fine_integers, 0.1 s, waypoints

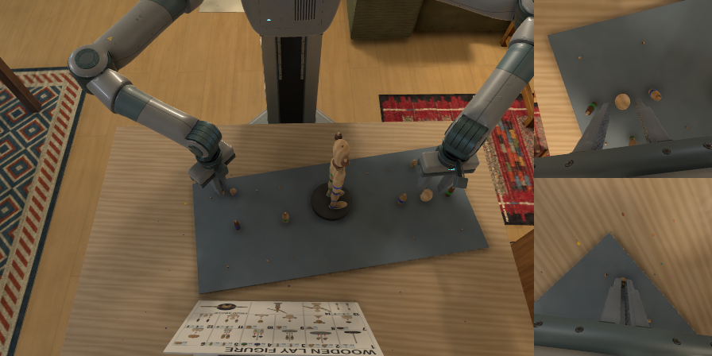R 587 -209 36, 0 0 -100, -77 64 0, 8. L 608 389 75, 0 0 -100, 10 -100 0, 49. Base. Camera 1128 7 1089, -48 -6 -88, -3 100 -6
58747,-20859,3642,-13399,28415,2,802,60813,38938,7465,-31374,-1568,50,4866,0,0,0

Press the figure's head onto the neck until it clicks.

58758,-20878,3644,-13396,28406,-3,0,60814,38924,7468,-31378,-1569,51,4866,-30,-50,-2
